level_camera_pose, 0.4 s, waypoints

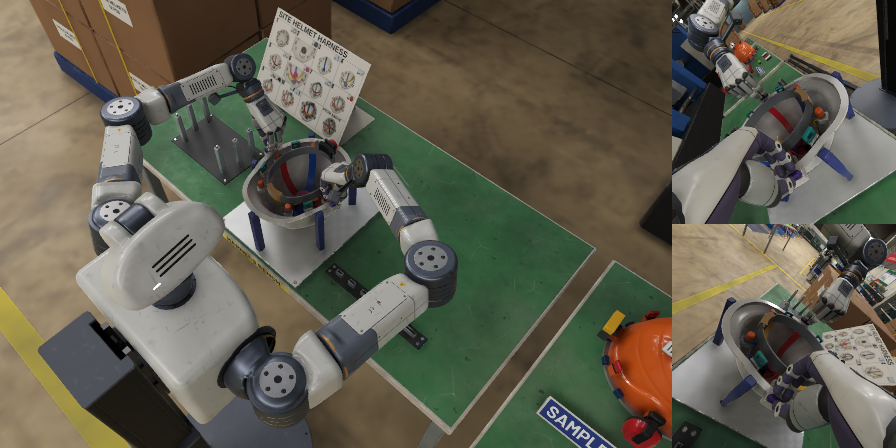R -4 1148 862, 0 100 0, -71 0 71, 5, tips 15 38 124, 24 57 125, 6 57 124, -10 41 61, -21 40 55. L -188 1147 1052, 0 100 1, -70 0 71, 4, tips 15 -38 124, 24 -57 126, 6 -56 125, -10 -41 61, -21 -40 55. Base. Camera 2113, 0 83 56, 100 0 0
R499787466500600500429500571005t500500500i500500500m500500500r500500500l500500500 L453787513500600501430500571004t500500500i500500500m500500500r500500500l500500500 B500500500

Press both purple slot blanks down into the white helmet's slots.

R499785466500600499429500571014t500495500i500504500m500504500r500500502l500500502 L453785513500600500430500571017t500508500i500493500m500494500r500501503l500501503
